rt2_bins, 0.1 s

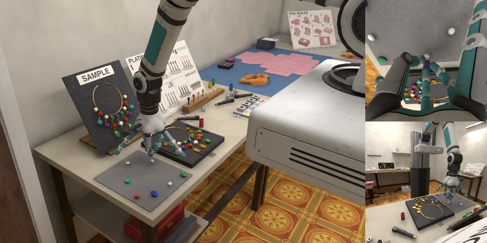R 634 -44 797, 0 0 -100, 58 -81 0, 14, tips 0 -15 146, 109 -36 132, 9 12 147, -10 12 146, -109 -36 133. Base. Camera -3 551 1371, 57 -68 -47, -77 -64 0

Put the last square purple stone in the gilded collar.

0 126 114 128 128 128 142 255 128 128 128 128 128 128 128 128 128 128 128 128 128 128 128 128 128 128
